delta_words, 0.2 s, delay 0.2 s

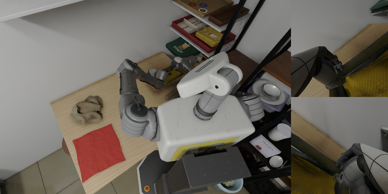R 280 1024 1039, -11 98 17, -54 -20 82, 17, tips 16 34 134, 25 67 136, 7 67 136, -11 67 131. L 78 1024 906, -11 98 18, 49 21 -85, 16, tips 16 -34 134, 25 -67 136, 7 -67 135, -12 -67 132. Base. Camera 1087, 1 83 56, 100 -2 0

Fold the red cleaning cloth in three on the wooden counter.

R left 1 up 10 away 1 tipaway 0 close 1t500500500i500501500m500500500r500500500 L left 1 up 12 open 1t500500500i500500500m500500500r500500500 B500500500
